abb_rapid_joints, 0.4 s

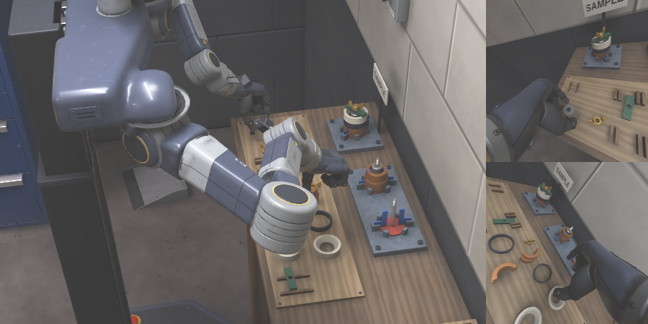R joints 48 85 -111 121 42 -52 61, 414 -91 121, 0 0 -100, 87 49 0, 47, tips 15 4 125, 15 89 126, 6 43 74, -10 40 66, -22 39 60. L joints 75 80 -146 132 -2 -73 139, 329 260 56, 17 -19 -97, -76 -65 0, 22, tips 15 -21 124, 15 -72 125, 6 -43 72, -10 -41 63, -22 -40 57. Torso joints 608. Base. Camera 112 -1357 1299, 8 76 -64, 99 -14 -5
T_ROB_R: MoveAbsJ [48.5,85.4,-110.9,120.8,41.6,-51.8,61.2], vmax, fine, tool0;
T_ROB_R: g_MoveTo 47.3;
T_ROB_R: Set_thumb [15.1,4.0,124.7];
T_ROB_R: Set_index [15.0,89.2,125.8];
T_ROB_R: Set_middle [6.0,43.5,74.0];
T_ROB_R: Set_ring [-9.9,39.8,66.2];
T_ROB_R: Set_little [-21.6,38.8,59.9];
T_ROB_L: MoveAbsJ [75.2,80.2,-145.9,132.4,-2.1,-72.9,139.3], vmax, fine, tool0;
T_ROB_L: g_MoveTo 21.7;
T_ROB_L: Set_thumb [15.2,-21.2,124.0];
T_ROB_L: Set_index [15.0,-72.4,125.2];
T_ROB_L: Set_middle [6.1,-43.4,72.2];
T_ROB_L: Set_ring [-9.9,-40.5,63.3];
T_ROB_L: Set_little [-21.6,-40.0,56.7];
Set_torso [607.5];
Set_base [0.0,0.0,0.0];

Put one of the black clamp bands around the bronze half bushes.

T_ROB_R: MoveAbsJ [48.5,85.5,-110.8,120.8,41.9,-51.8,61.1], vmax, fine, tool0;
T_ROB_R: g_MoveTo 47.0;
T_ROB_R: Set_thumb [15.0,4.1,124.7];
T_ROB_R: Set_index [15.0,89.4,125.8];
T_ROB_R: Set_middle [5.8,43.6,73.8];
T_ROB_R: Set_ring [-9.9,39.8,66.3];
T_ROB_R: Set_little [-21.4,38.8,59.9];
T_ROB_L: MoveAbsJ [74.9,74.9,-140.5,132.6,3.4,-81.9,134.9], vmax, fine, tool0;
T_ROB_L: g_MoveTo 22.1;
T_ROB_L: Set_thumb [15.3,-21.0,124.0];
T_ROB_L: Set_index [14.8,-72.3,125.2];
T_ROB_L: Set_middle [6.1,-43.4,74.2];
T_ROB_L: Set_ring [-9.9,-40.6,66.5];
T_ROB_L: Set_little [-21.7,-39.7,59.0];
Set_torso [606.5];
Set_base [0.0,-0.1,0.0];
